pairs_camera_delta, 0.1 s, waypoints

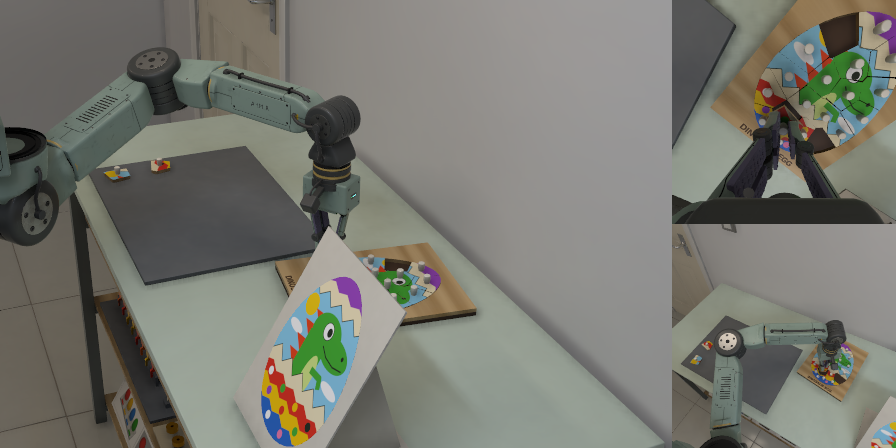R -10 49 1753, -2 88 47, 87 25 -42, 9. Base. Camera 1766, 2 -88 -47

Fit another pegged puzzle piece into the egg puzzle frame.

position x=+2 y=+7 z=-1 rotation rx=-0.3 ry=+0.9 rz=+0.6 grip=-9 | base forward=+0 left=+0 turn_left=+0.0
